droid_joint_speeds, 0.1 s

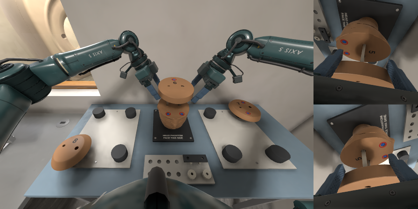R joints 112 49 -103 96 -57 71 -41, 487 -153 212, 5 47 -88, -99 11 0, 90. L joints 96 23 -82 79 -67 77 -40, 509 -7 209, -6 -50 -86, 99 -11 0, 91. Torso joints 330. Base. Head 0 40. Camera 114 0 459, 76 0 -64, 0 -100 0

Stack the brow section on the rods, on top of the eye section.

[-0.29, 0.05, -0.09, 0.12, -0.21, -0.30, -0.06, 0.18, -0.27, 0.05, -0.11, 0.11, -0.18, -0.25, -0.07, 0.18, 0.001, 0.000, 0.000, 0.00, 0.00, 0.00]
